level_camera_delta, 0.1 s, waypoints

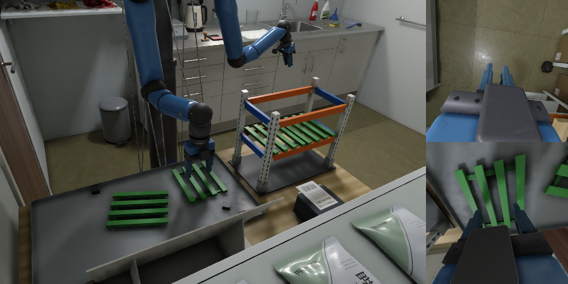R -16 666 808, 0 100 0, -89 0 -46, 68. L 470 557 1684, 34 92 19, 44 2 -90, 22. Base. Camera 730, 3 56 83, 100 -5 0

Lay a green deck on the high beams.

R500504500 L499500500500500500500 B500500500
